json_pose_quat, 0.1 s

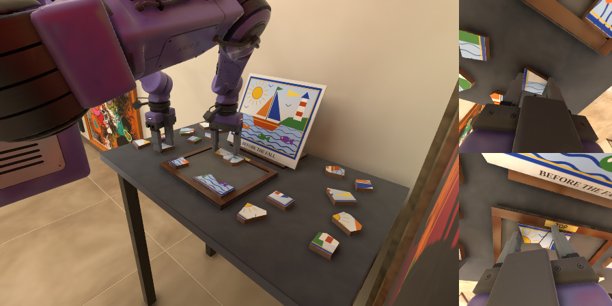R 563 -29 835, 0 0 -100, 36 -93 -1, 64. L 458 167 822, 0 0 -100, -97 -24 0, 48. Base. Camera 31 -531 1179, 66 60 -44, 68 -73 2
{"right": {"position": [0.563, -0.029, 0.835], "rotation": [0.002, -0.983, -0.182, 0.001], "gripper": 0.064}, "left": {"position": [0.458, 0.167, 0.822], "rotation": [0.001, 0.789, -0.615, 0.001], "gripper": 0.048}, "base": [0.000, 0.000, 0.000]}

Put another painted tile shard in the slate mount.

{"right": {"position": [0.563, -0.030, 0.842]}, "left": {"position": [0.459, 0.166, 0.831], "rotation": [0.001, 0.788, -0.615, 0.002], "gripper": 0.042}, "base": [0.000, 0.000, 0.001]}
